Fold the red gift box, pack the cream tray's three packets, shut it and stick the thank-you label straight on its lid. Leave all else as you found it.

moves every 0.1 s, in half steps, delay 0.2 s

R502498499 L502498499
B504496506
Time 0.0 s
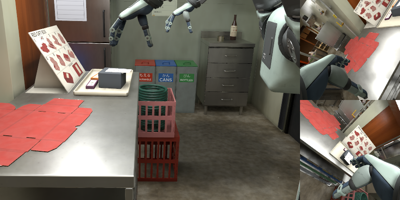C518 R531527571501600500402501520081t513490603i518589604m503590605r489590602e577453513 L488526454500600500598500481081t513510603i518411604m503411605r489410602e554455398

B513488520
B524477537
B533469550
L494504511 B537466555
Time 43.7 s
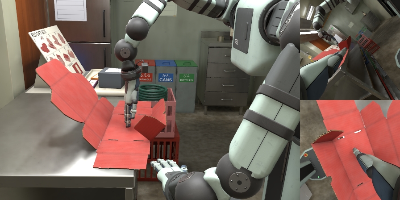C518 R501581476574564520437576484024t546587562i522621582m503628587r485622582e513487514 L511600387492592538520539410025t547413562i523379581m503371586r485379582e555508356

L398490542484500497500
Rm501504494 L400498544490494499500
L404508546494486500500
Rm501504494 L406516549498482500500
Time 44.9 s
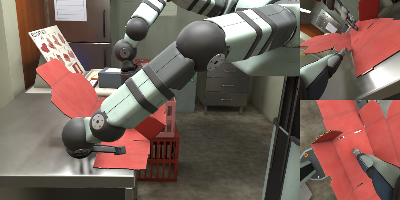C518 R500581476574564520438577484024t546587562i522621582m504627587r485622582e513487514 L463599418496598520520521404025t547413562i522380581m503371586r485379582e523512383

Rm501505494 L551482520498514498500i501500500e511458491
Rm501503497 L543482534500508498500e504464496
L531484545
L518486550500502500500
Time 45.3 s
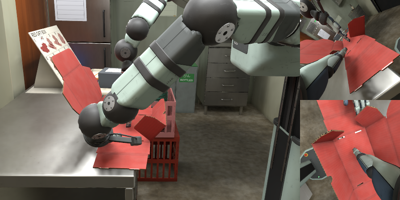C518 R501581476574564520438577484024t546587562i522621582m503628587r485622582e513487514 L475595420498598517510518402024t547413562i521380582m503371586r485379582e525504381

Rm501504495 L504490552m501499499
Rm501504494 L496492554
L492496554m501499499
Rm501505494 L490498547m501499499
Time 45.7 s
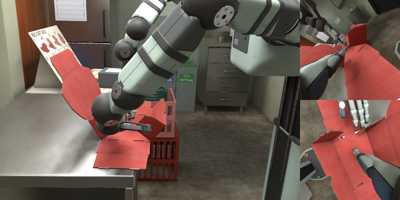C518 R501581476574564520438576484024t546587562i522621582m504628587r485622582e513487514 L479592430498598517508517402024t547413562i522380582m503372586r485379582e524498383

Rm501505494 L492500529
Rm501506493 L498502504
Rm501505494 L511506463502500500500m500501501
Rm501502497 L520510423504498500500
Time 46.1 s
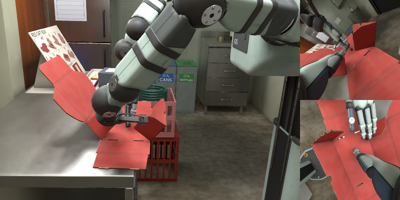C518 R501581476574564520438577484024t546587562i522621582m504628587r485622582e513487514 L477592439499598517507518402025t547413562i522380582m504370585r485379582e521498387

Rm500505492 L525514408506496500500
Rm500504494 L526516404504496500500
Rm501506492 L528516406504498500500m498502502
L531514410506498500500
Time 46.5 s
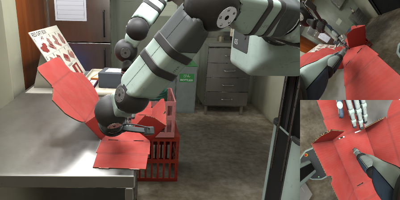C518 R501581476574564520438576484024t546587562i522621582m504628586r485622582e513487514 L481593426498598521509521403025t547413562i522380582m505370584r485378582e526500379

L541514415510496499500
L551514418512496501500
Rm501505494 L558514422514498501500
L564516427514498501500
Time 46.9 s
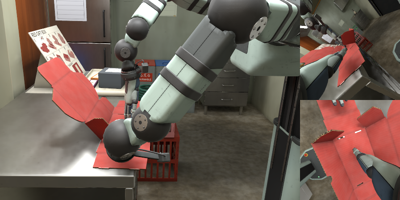C518 R501581476574564520438577484025t546587562i522621582m504628586r485622582e513487514 L489596406497597526511526404024t547413562i522380582m503372586r485378582e535504370

Rm501505493 L564514431516496501500
L561512435516496501500
L539508459
Rm501506493 L513502487502500500500
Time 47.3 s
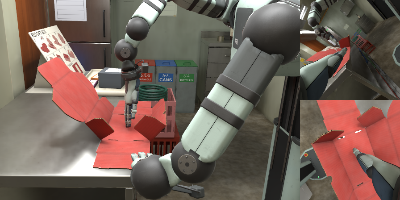C518 R501581476574564520438577484025t546587562i522621582m504628586r485622582e513487514 L502599390495593536513537408024t547413562i522380582m503372586r485378582e547511360

Rm501507492
hold
Rm501505493 L498500504
Rm501506492
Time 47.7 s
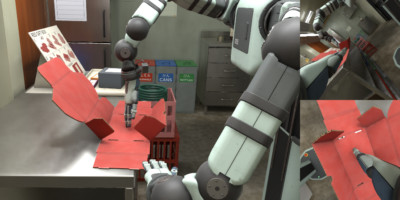C518 R501581476574564520438577484025t546587562i522621582m504629586r485622582e513487514 L508600384494591540513541410024t547413562i522380582m503372586r485378582e552514358

Rm501505493 L496518504502500500500
L496546506506500500500
L497562510506500500500
L498558522506498500500
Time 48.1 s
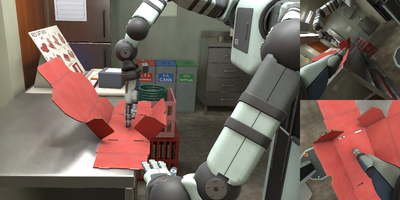C518 R501581476574564520438577484025t546587562i522621582m504629586r485622582e513487514 L507602385494591541513541410024t547413562i522380582m503372586r485378582e552516358

L495540540
L496518554502500500500
L492496556
Rm501506492 L487474543496502500500e486454495
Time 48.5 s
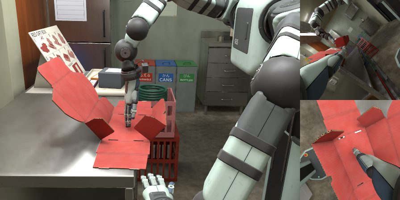C518 R501581476574564520438577484025t546587562i522621582m503628586r485622582e513487514 L506614391493589545513545412024t547413562i522380582m503372586r485378582e550529362

L478460528494502500500e486446495
L465456513494502500500
L451462506496504500500
L445468508
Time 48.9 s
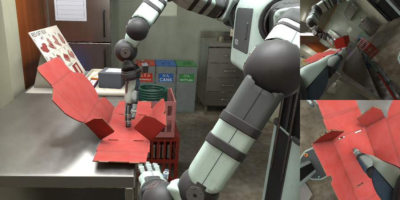C518 R501581476574564520438577484025t546587562i522621582m504629585r485622582e513487514 L503608399494590543512543411024t547413562i522380582m504372586r485378582e546519362

L447468510498502498500
L453460512496504498500
L461454517496504500500
Rm501506493 L472450522496504500500
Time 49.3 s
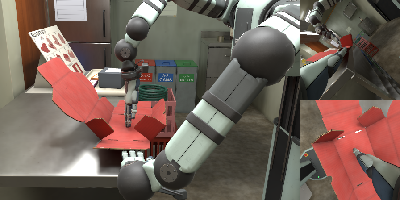C518 R501581476574564520438577484025t546587562i522621582m504629586r485622582e513487514 L493601400495591541511541410024t547413562i522380582m504372587r485378582e542518364

L481452531496504500500m500498498
L491462543496506500500
Rm501506492 L496478552496504500500
L499498558496502500500m500498498
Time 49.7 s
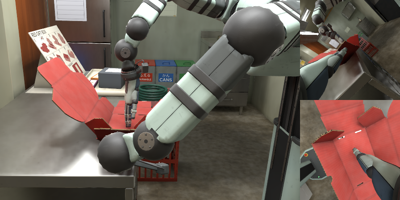C518 R501581476574564520438577484025t546587562i522621582m503629586r485622582e513487514 L486590405497592538507538408024t547413562i522380582m504373587r485378582e538507367

Rm501505493 L501512560496502500500
L501518562496502500500
L501518560496500500500m500499499
Rm501506492 L502512556
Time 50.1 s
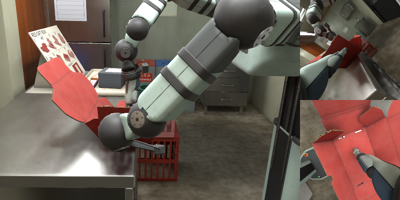C518 R501581476574564520438577484025t546587562i522621582m504629586r485622582e513487514 L486590416498593536505536407025t547413562i522380582m504371585r485378582e535505370

L502508548
L501508540m500504506
L500506530m500505507
L499504516m500506508
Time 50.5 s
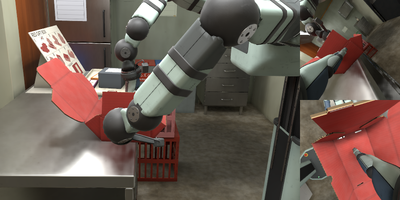C518 R501581476574564520438577484025t546587562i522621582m504629586r485622582e513487514 L487592428497594535505535407027t547413562i522380582m503366579r485378582e531504374

L500504506m500507508
Lm500507508
Rm502505492 L501506486
L504506452m501506507e518502481
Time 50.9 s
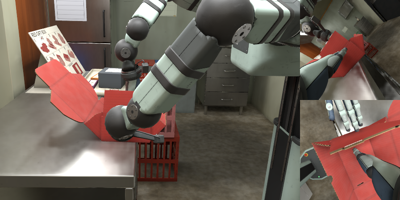C518 R501581476574564520438577484025t546587562i522621582m504629586r485622582e513487514 L487592432497593535505536407026t547413562i522380582m503367581r485378582e530504375

Rm501506491 L504506422e528504472
Rm501505493 L507504408
Rm500506492 L505498408492500497500m504508509
Rm501506492 L499484408488498499500m503507507
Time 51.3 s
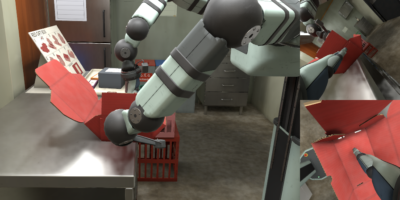C518 R501581476574564520438577484025t546587562i522621582m504628585r485622582e513487514 L487592423497593536506536407027t547413562i522380582m501367580r485378582e533505371

R506506506m501506493 L493468409484496499500m500499500
R507482507 L489460409480496498500m499497497
R505464512498494494500m501505494 L488448419478494496500
R506466527491486507500m500499502 L498428448474488496500m499498497
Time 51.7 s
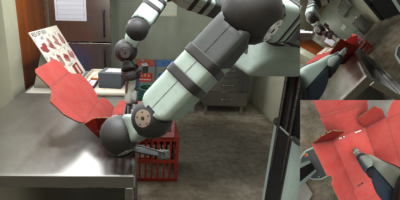C518 R501581476575563520439578484026t546587562i522621582m504631582r485622582e514486514 L487588400498596527508527404023t547413562i522380582m505373588r485378582e539499367

R511478539484480519500m499497505 L509412483472484496500m500498497
R512488545482478523500m499496506 L517402517472484496500
R510492545482478523500m499496505 L517408543472482494500e531400535
R507494543482478523500 L517430560473478492500e525416540
